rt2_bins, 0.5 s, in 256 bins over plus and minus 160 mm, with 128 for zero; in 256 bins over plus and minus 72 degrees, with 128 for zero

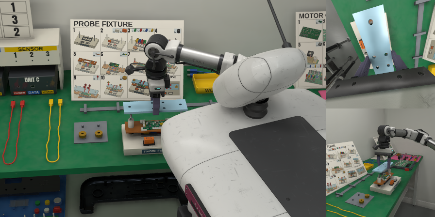R 709 22 137, 0 0 -100, 97 -26 0, 57. Camera -642 568 1205, 74 -32 -60, -37 -93 3

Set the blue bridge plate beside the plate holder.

0 179 160 128 128 128 128 140
